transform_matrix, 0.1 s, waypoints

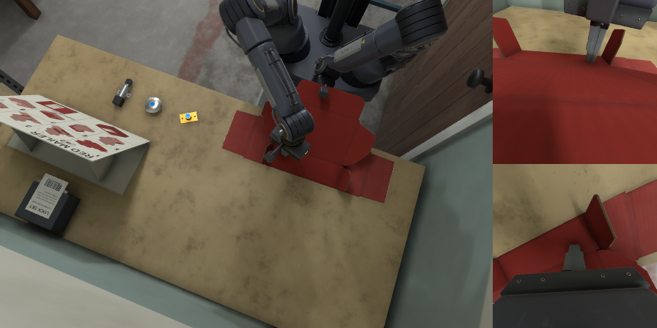R 500 -9 35, 1 0 -100, -33 -94 0, 0. L 422 24 17, 89 0 -45, 0 -100 0, 110. Base. Camera 835 -18 1049, -24 -9 -97, -36 93 1
right matrix: 0.944 -0.330 0.014 0.500 -0.330 -0.944 0.000 -0.009 0.014 -0.004 -1.000 0.035; gripper: 0.000
left matrix: 0.447 0.002 0.895 0.422 0.002 -1.000 0.002 0.024 0.895 0.001 -0.447 0.017; gripper: 0.110
base: 0.000 0.000 0.000

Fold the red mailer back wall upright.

right matrix: 0.942 -0.335 -0.006 0.497 -0.335 -0.942 0.007 -0.009 -0.008 -0.005 -1.000 0.024
left matrix: 0.471 0.006 0.882 0.422 0.003 -1.000 0.005 0.025 0.882 0.000 -0.471 0.010
base: -0.001 0.001 0.001
